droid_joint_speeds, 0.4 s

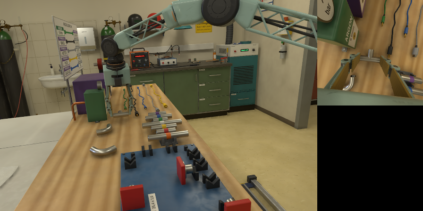R joints 33 63 44 -12 64 57, 934 -656 56, 3 -24 -97, -100 -9 -1, 79. Torso joints 59. Base. Camera 879 448 394, -13 -95 -29, -99 15 -6

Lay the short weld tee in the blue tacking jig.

[-0.05, -0.42, 0.72, 0.08, -0.43, -0.30, 0.61, 0.000, 0.000, 0.000, 0.000]
